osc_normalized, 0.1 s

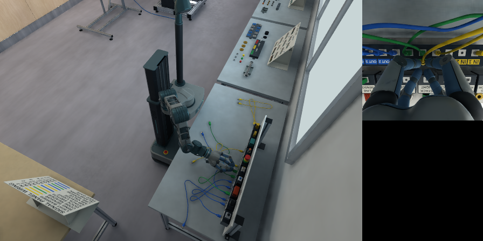R 547 -376 97, 97 -1 -25, 19 71 68, 16, tips 0 -18 157, 21 0 157, 0 17 155, -15 0 155. Base. Camera 506 -1027 1385, -25 54 -81, 91 41 -1

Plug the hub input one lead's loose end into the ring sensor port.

[0.013, -0.004, -0.020, 0.000, 0.000, 0.000, 0.83, 0.000, 0.000, 0.000, 0.000, 0.000, 0.000, 0.000, 0.000, 0.000, 0.000, 0.000, 0.000, 0.000, 0.000, 0.000]
